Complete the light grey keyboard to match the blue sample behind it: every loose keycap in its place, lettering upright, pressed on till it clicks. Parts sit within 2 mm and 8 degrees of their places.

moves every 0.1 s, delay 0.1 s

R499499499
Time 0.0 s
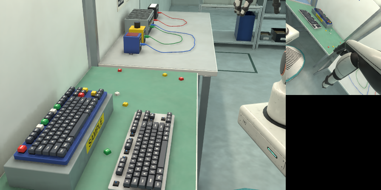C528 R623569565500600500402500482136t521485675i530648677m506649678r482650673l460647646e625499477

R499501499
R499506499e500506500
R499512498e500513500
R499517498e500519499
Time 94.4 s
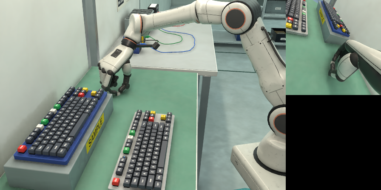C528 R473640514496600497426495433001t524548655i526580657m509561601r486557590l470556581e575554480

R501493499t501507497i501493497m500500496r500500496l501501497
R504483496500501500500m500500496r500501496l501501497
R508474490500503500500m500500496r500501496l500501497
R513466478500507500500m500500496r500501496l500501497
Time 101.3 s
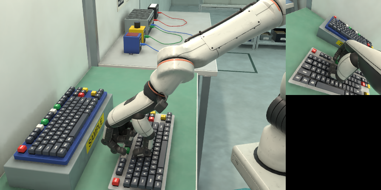C528 R488634412507599492404509526006t524546654i526585654m509562605r486557594l470555584e610537446

Ri499503505
R503507500t500498500i499506505
R503499500i499507505
R502491500i498508505
R499487500i498507504
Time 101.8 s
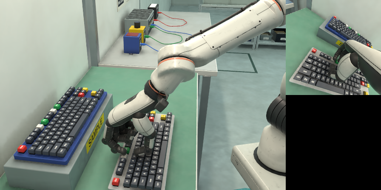C528 R489632411508599492404510526011t524544655i525590658m509562605r486557594l470555584e611537446

R495485501501500500500i499502500
R489476502502500502500i501497498
R483465503503500503500i501496497
R479457504504500504500
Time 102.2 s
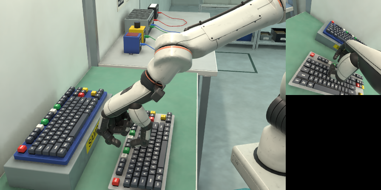C528 R484621412506600495404507526011t524544654i525590657m509562605r486557594l470555584e610537446

R479457504504500504500
R482463503503500504500
R486471502502500503500
R491482502
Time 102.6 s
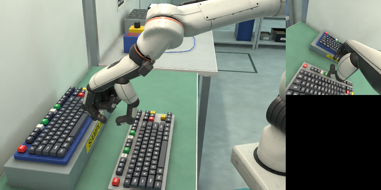C528 R475606414501600499404501527010t524544654i525589657m509562605r486557594l470555584e606538445

R496491501501500501500
R499497501
hold
hold
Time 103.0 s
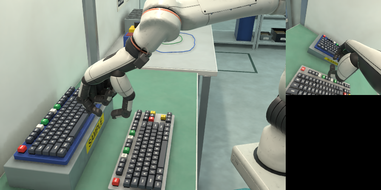C528 R474603414500600500404500527010t524544654i525589657m509562605r486557594l470555584e605538444

hold
hold
hold
hold
